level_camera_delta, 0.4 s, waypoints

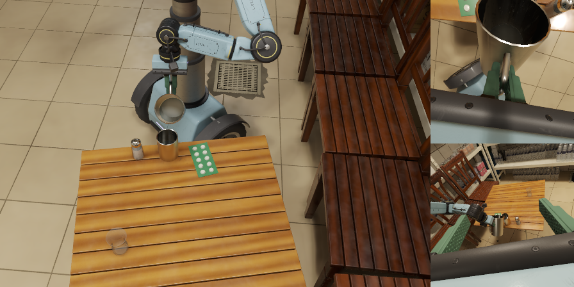R -439 530 1190, 47 32 -82, -88 10 -46, 110. L -125 958 997, -1 98 -22, -100 -1 1, 10. Camera 1734, 2 78 63, 100 -2 0

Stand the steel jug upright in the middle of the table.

R500500500 L509435457479500499490
